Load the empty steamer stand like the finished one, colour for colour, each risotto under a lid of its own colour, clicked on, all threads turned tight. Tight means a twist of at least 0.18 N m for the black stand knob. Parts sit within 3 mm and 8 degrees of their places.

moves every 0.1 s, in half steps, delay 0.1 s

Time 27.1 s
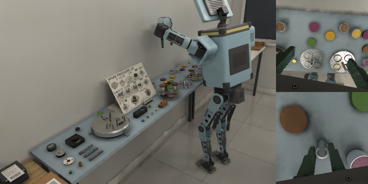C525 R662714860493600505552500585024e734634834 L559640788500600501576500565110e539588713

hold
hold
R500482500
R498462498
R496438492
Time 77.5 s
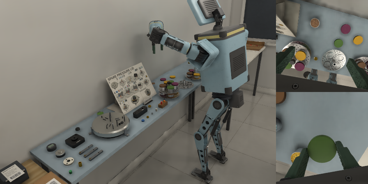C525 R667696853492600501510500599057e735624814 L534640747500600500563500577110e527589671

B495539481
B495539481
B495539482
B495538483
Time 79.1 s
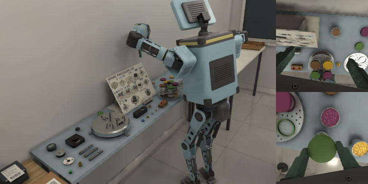C525 R657696808492600503527500596057e717624758 L507640728500600501576500565110e487589653

B499505497
hold
hold
hold
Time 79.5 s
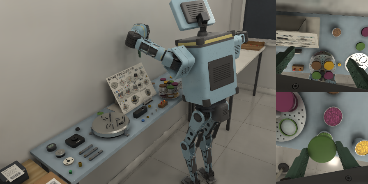C525 R656696807492600503528500596057e716624755 L506640727500600501576500565110e485589653

hold
hold
hold
hold
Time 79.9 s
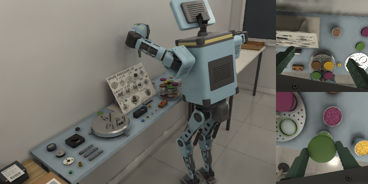C525 R656696807492600502528500596057e716624755 L506640727500600501576500565110e485589653

R502504500
R504518502
R508536502
R506552502
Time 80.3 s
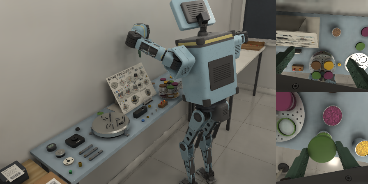C525 R657699807492600502528500596057e716624755 L506640727500600501576500565110e485589653

R504558502
R502552502
R502542500
R500530500
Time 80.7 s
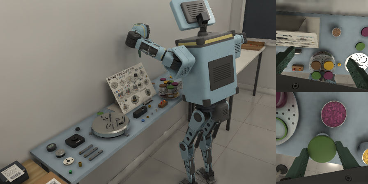C525 R658710808492600502528500596057e714627757 L506640728500600501576500565110e485589653

R500522500
R500516500
R500518498
R500522498
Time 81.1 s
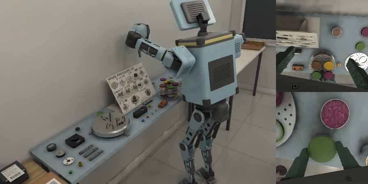C525 R658713808492600503528499596057e713628757 L506640727500600501576500565110e485589653

R500524500
R500526498
hold
hold
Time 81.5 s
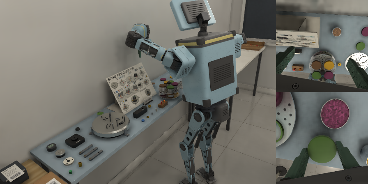C525 R658713808492600503528499596057e713628757 L506640727500600501576500565110e485589653

hold
R500502498
R500478498
R496440496498496500500
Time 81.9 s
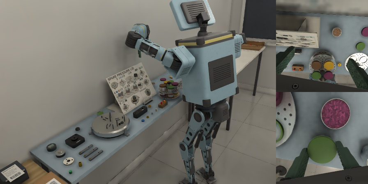C525 R658713807492600503528500596057e713628757 L506641727500600500576500565110e485589653

R488412491500494500500
R479416477500488500500
R466434468500480500500e506480496
R454462458500472500500
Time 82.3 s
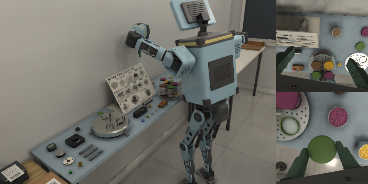C525 R653695803492600502519500598057e716624755 L506640727500600501576500565110e485589653

R443486449498466500500
R441502443498464500500
R443510445500466502500
R456510456500474502500
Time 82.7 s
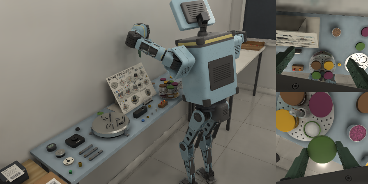C525 R643694793492600500496500600057e714624757 L506640727500600501576500565110e485589653

R468508470498482500500
R485504487
R496502496500498500500
hold
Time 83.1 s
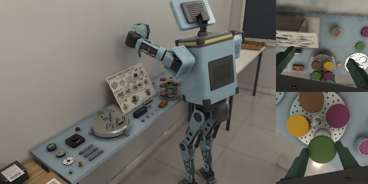C525 R637696788491600499485500599057e711624759 L506640728500600501576500565110e485589653

hold
R498518500
R496538498
R498550498e488506509
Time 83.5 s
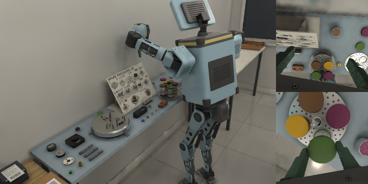C525 R637698788492600499485500599057e711625759 L506640727500600501576500565110e485589653

R500548500
R500540500
R500530498
R500522500
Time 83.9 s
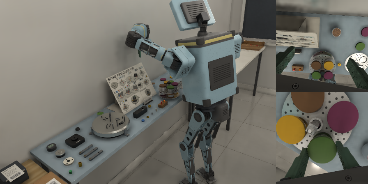C525 R636709787491600499486500599057e708627761 L506640727500600501576500565110e485589653

R500516500
R500510500
hold
hold
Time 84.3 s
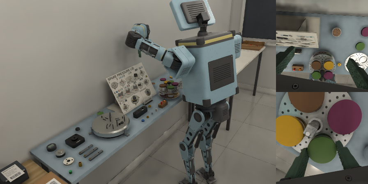C525 R636710788491600499486499599057e708627761 L506640727500600501576500565110e485589653

hold
R500504500498498500515
R500500500
hold
hold
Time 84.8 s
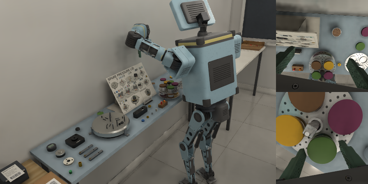C525 R636711788492600498485500599072e707628761 L506640728500600500576500565110e485589653

hold
hold
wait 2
R500480500
R498456498
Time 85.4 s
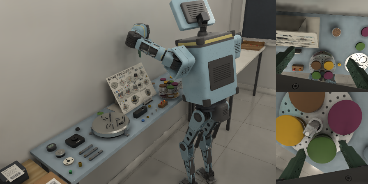C525 R636710788491600498485500599072e708628761 L506640727500600501576500565110e485589653

R492432492
R481418483
R466422470
R452438454500500500474e479478513
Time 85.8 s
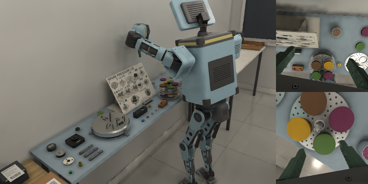C525 R634697786491600499485500599072e709624760 L506640727500600501576500565110e485589653

R433464439e459480526
R420484426
R412508418
R408520416
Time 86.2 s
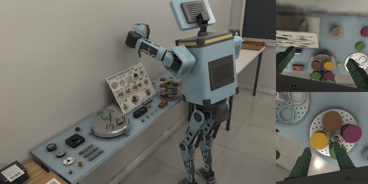C525 R621688773491600499485500599046e701621765 L506641727500600500576500565110e485589653

R410538414e396512537
R414548418e391518529
R424550430e397524521
R437550441
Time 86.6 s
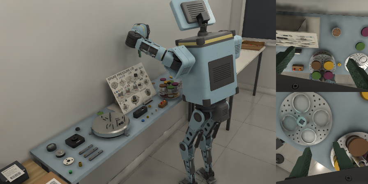C525 R601695755492600498485500599046e679623773 L506640727500600501576500565110e485588653

R454540458
R468526470
R485512485
R496504496
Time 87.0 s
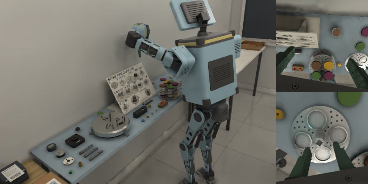C525 R591704745492600498485501599046e663629775 L506640727500600501576500565110e485589653

hold
hold
R502520500
R502538498
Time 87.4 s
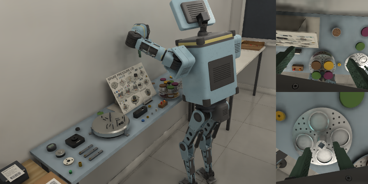C525 R590704744491600498485501599046e663629775 L506640727500600501576500565110e485589653

R500546496
R498540498
R500530500
R500516500
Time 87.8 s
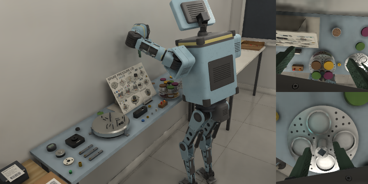C525 R590714744492600498485501599046e662635774 L506640727500600501576500565110e485589653

R500508500
R500502500
hold
R500498500502500500469
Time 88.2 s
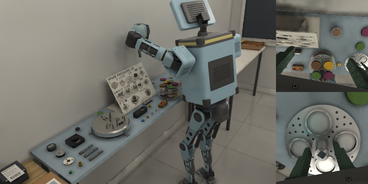C525 R590715744492600498485501599046e661636774 L506640727500600501576500565110e485589653

hold
R500500500
hold
hold
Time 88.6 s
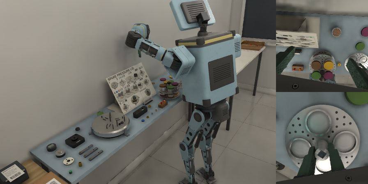C525 R590715744492600499485500599025e661636774 L506640727500600501576500565110e485589653

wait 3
R500484500
R502464502e506474504
R504438506e514458503
R509420512e524452503
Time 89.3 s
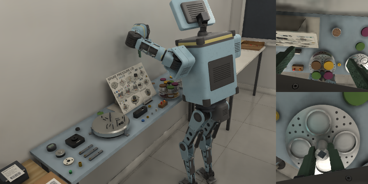C525 R590710744492600499485500599025e662634775 L506640728500600501576500565110e485589653

R519410525e540448502
R532408540500498500500e558448499
R545416556e576454492
R555426567500496500500e585464484
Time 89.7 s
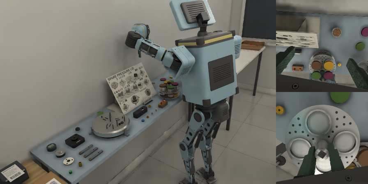C525 R596691751491600499484500599025e670623775 L506640728500600500576500565110e485589653

R564442577500496500500e587476478
R566456583500496500500e583486474
R568470585500496500500e575494472
R568478583500496500500e565498473
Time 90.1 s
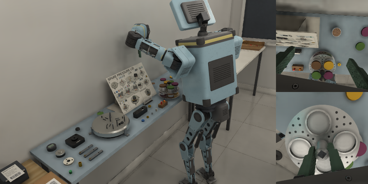C525 R609680767491600498481500598025e689618770 L506640727500600501576500565110e485589653

R562496573500496500500
R549508562
R534516544500498498500
R521518527500498498500
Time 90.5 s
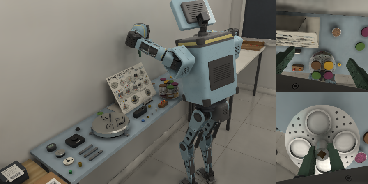C525 R622680783491600498478500598025e701619765 L507640728500600501576500565110e485589653

R511512511
hold
R500496500
hold
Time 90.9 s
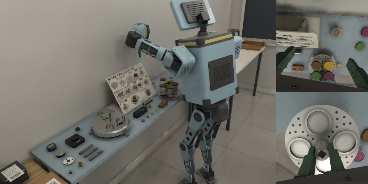C525 R624682785492600498478500597025e702620765 L506640727500600501576500565110e485589653

hold
hold
R500504500
R498508500
R498514500
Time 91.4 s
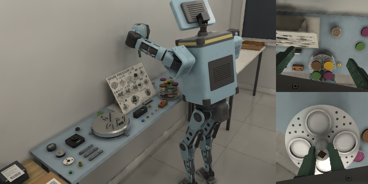C525 R624683785492600498478500597025e702620765 L506640728500600501576500565110e485589653

R500518500
R500520500
R500520500
R500518498500498500500
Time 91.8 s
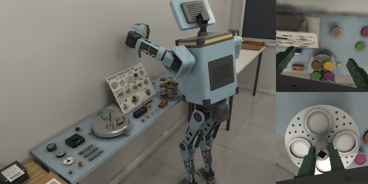C525 R624687785492600498478500597025e701621765 L506640728500600501576500565110e485589653

R500516498
hold
R500502500
R500498500
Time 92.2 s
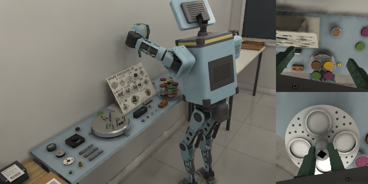C525 R624690785492600498477500597025e701623765 L506640728500600501576500565110e485589653

hold
R500500500
R500518498
R500538498e496506502
R500540498
R500530500
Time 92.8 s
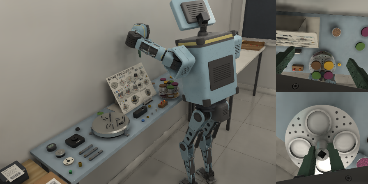C525 R624695785492600498477500597025e700624766 L506640728500600501576500565110e485589653

R500520500
R500514498
R500506498
hold
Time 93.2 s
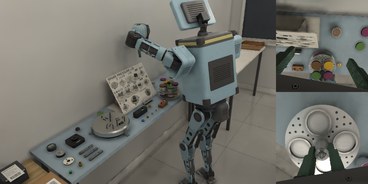C525 R624700785492600498477500597025e700625766 L506640727500600501576500565110e485588653

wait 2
R500506498498500500517
R500502498
R500500498
hold
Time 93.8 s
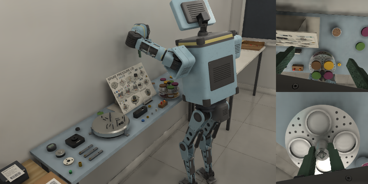C525 R624700785492600498477500597025e700625766 L506640727500600500576500565110e485589653

hold
hold
hold
hold
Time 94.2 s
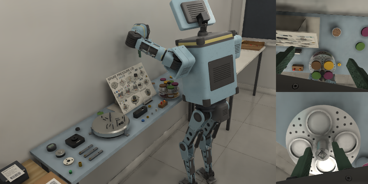C525 R624700785492600498477500597042e700625766 L506640727500600501576500565110e485589653

R500482500
R498460500
R490436500502498500500
R480426501500496500500
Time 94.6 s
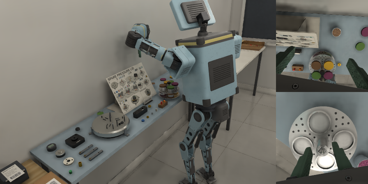C525 R623694785492600498477500597042e700624766 L506640727500600501576500565110e485589653

R464434500500492500500e473472513
R446452499500488500500
R426480498500484500500
R410502496500480500534
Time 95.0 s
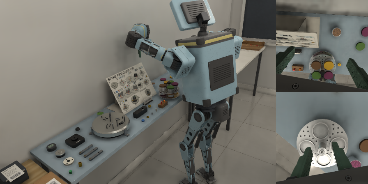C525 R612681785491600497468500595042e691619770 L506640727500600501576500565110e485589653

R396524495500476500500
R390536495500474500500e389510524
R388542496500474500500e385514516
R388542496500474500500e384520508
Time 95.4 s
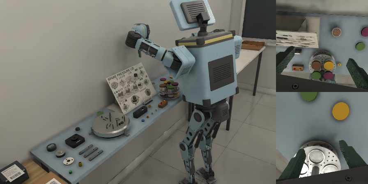C525 R591687784493600496453500588076e674620774 L506640727500600501576500565110e485589653

R388544496500474500500e384528498
R388542498502476502500e383530488
R388542498502476502500e385530478
R394548495500476502500e384536470
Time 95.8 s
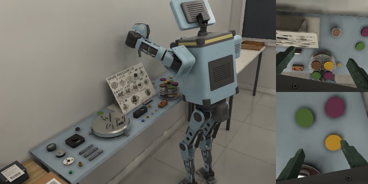C525 R567696783493600494437500578076e648625774 L506640728500600501576500565110e485588653

R406550497500478500500
R422546498502482500500
R450544498502488502500
R474536501
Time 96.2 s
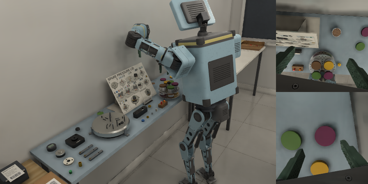C525 R548706781495600493426501567076e625633766 L506640727500600501576500565110e485589653

R492520504
hold
hold
hold
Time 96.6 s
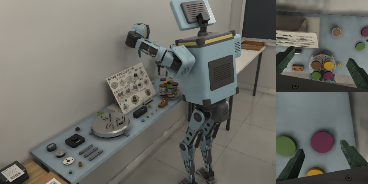C525 R546710782494600493426500567076e621637763 L506640728500600501576500565110e485589653

R500520500500498500500
R500538500
R500546498
R500540500
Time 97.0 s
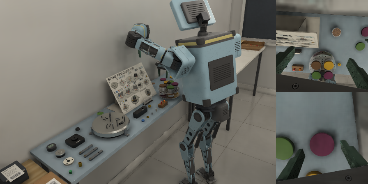C525 R546716782494600493425500566076e619641762 L506640728500600500576500565110e485589653

R500530498
R500516500
R500506500
hold
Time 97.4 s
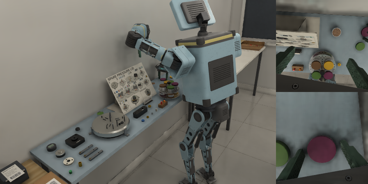C525 R546721782494600493425500566076e618643760 L506640727500600501576500565110e485589653

hold
R500500500500500500471
hold
hold
hold
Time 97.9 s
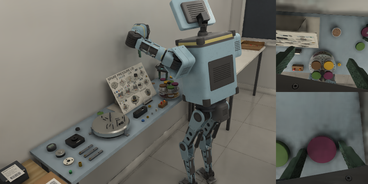C525 R546721782494600493425500566058e618643760 L506640727500600501576500565110e485589653

hold
hold
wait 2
R502480500
R504458502e511470515
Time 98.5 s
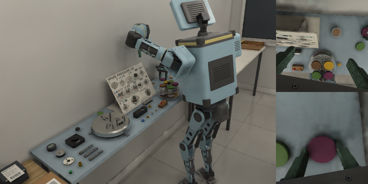C525 R546720782494600493425500566057e618643760 L506640727500600501576500565110e485589653

R510434505e521454523
R522420509
R541420516
R559432523
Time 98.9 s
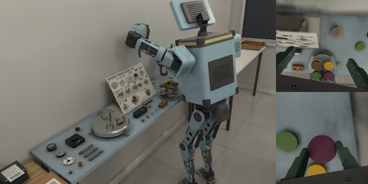C525 R551704784494600494425499566057e627632767 L506640727500600501576500565110e485589653

R584452532498498498500
R602470539e596474531
R612488542500496500500e605482527
R616496544500496500500e607490519
